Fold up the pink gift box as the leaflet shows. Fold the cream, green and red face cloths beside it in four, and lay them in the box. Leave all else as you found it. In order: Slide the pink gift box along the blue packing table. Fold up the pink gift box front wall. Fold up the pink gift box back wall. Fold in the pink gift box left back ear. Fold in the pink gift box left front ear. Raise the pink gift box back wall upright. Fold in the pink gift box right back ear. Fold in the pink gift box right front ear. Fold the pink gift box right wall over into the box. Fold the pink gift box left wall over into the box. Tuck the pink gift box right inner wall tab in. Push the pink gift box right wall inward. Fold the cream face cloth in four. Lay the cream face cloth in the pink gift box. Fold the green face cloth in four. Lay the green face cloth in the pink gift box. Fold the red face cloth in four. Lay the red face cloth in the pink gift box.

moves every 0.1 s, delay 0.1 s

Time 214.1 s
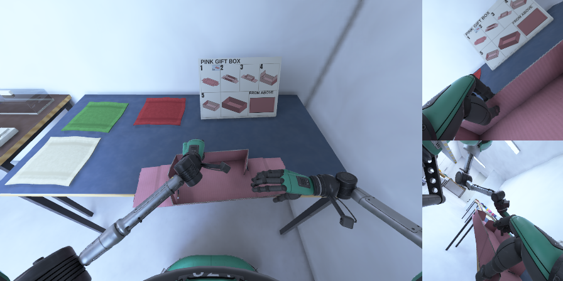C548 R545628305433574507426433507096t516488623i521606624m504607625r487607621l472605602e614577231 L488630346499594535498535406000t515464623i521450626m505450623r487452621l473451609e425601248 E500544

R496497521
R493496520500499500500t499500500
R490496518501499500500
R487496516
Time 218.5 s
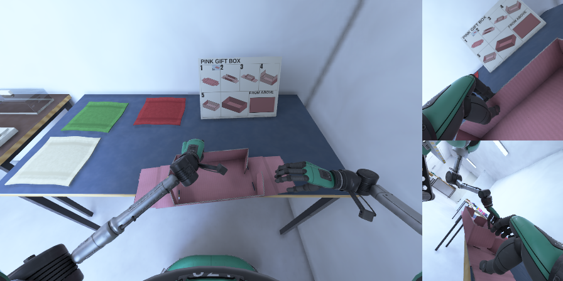C548 R564627310429570513432428513066t515506625i521587625m504587626r487588621l473588610e614577230 L488629345502594535491535407000t516464624i522448626m505450623r487453621l473453608e422600248 E500544

R531502490501504503500e496505489 L500500500500506500500t499486495i499511496l499499501
R529502491501503502500e498502492 L500500500501505500500
R518501494500502501500e500500497
hold
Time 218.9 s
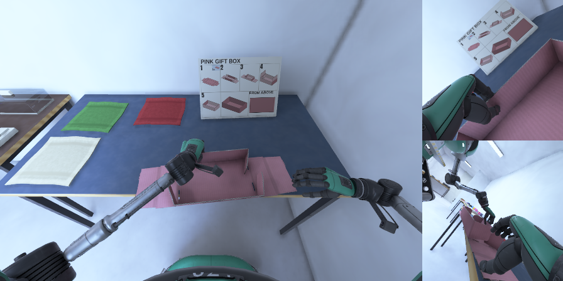C548 R577627307428567518435426515066t515506625i521587625m504587626r487588621l473588610e613578225 L488629345505594535484535408000t517463624i523447626m505451622r487454620l472452609e418599249 E500544

R501500500
hold
R498499502
R491496513500500499500
R483493525499501499500
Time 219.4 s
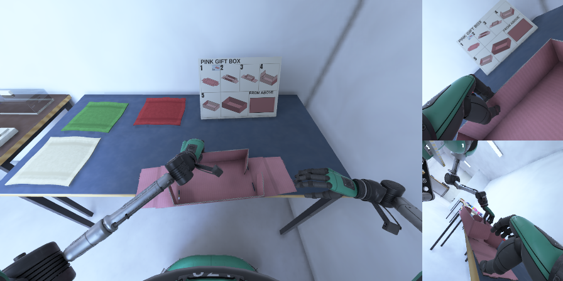C548 R577627307428567518435426516066t515506625i521587625m504587626r487588621l473588610e613579227 L488629345505594534484535408000t517464624i523447626m505451622r487454620l472452609e418599249 E500544

R479491531499502498500
R478491532500502498500
R479490532500502498500
R479491531500503498500e495503520
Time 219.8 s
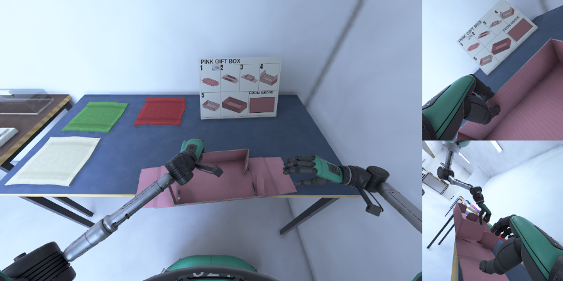C548 R568624320430569518433428518066t515506625i521587625m504587626r487588621l473588610e610582235 L489629345505594534484535408000t517464624i523447626m505451622r487454620l472452609e418599249 E500544

R479491531500503498500 Li497513495m499501499
R479490531500502498500
R479491532499502498500
R479492532
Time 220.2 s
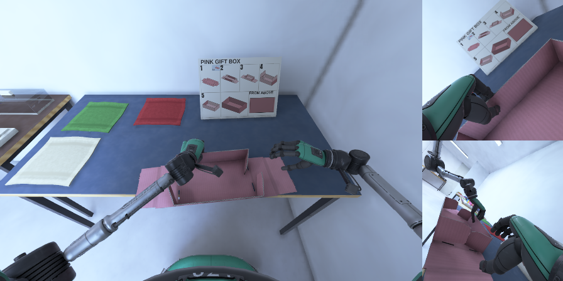C548 R560621332432571520432429520066t515506625i521587625m504587626r487588621l473588610e607583242 L488630345505594534484535408000t516464624i522448626m504451622r487454620l472452609e418599249 E500544

R476494529500502499500
R472497528500501498500
R470500527
R470500527500501498500
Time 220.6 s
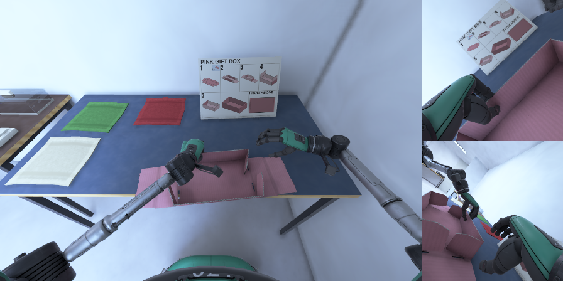C548 R548618347434573520431431522066t515506625i521587625m504587626r487588621l473588610e599585256 L488630345505594535484535408000t516464624i521448626m504451622r487454620l472452609e418599249 E500544

R470500526e483499525 Lt498486495i499513495m501500500
R471500525500500499500e483498525
R472501516500500499500e485501517
R472503505e489504505 Li497511496m500501500
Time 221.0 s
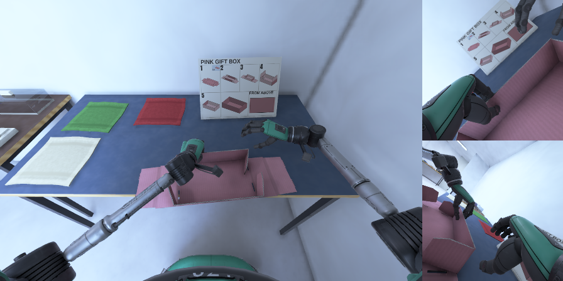C548 R536619357436574520429433522066t515506625i521587625m504587626r487588621l473588610e592585265 L489629345505594534484535408000t516464624i523448626m505451622r487454620l472452609e418599249 E500544

R473503500 Lt497485494i497512495m500499501
R475504498 L500500500i498513495m500501500
R484503494
R494501490
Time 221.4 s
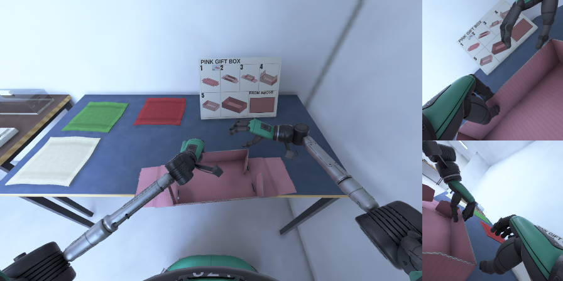C548 R525620357436574520429433522066t515506625i521587625m504587626r487588621l473588610e588587265 L489630345505594534484535408000t516463624i522448626m505450623r487454620l472452609e418599249 E500544

R500499488
R501499487
R501500488
R500500488
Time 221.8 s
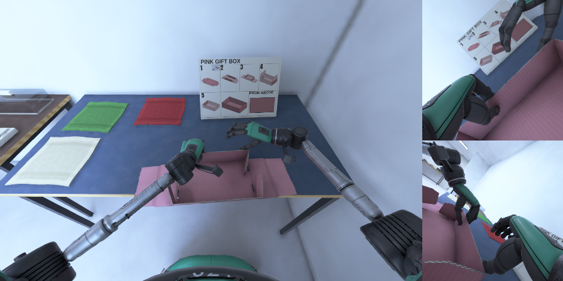C548 R524620352436574520429433522065t515506625i521587625m504587626r487588621l473588610e591588260 L489630345505594534484535408000t516464624i523448626m505451623r487454620l472452609e418599249 E500544

R499500488 Lt498486495r501501500
R500500489t501500499
R500500493 Li498510496m500502499r501502499
hold
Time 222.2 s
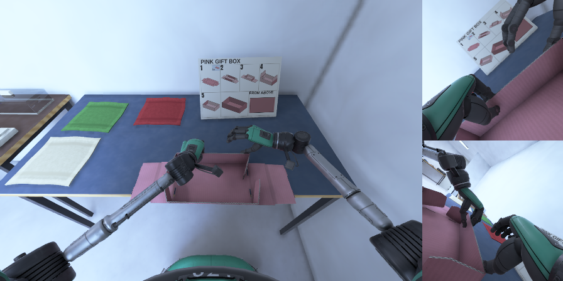C548 R524620348436574520429433522065t515507624i521587625m504587626r487588621l473588610e594589256 L489630345505594535484535408000t516464624i522449626m505450623r488453621l472451609e418599249 E500544

hold
Rt501498500
hold
L500502500
L500504500m500502498l502501499
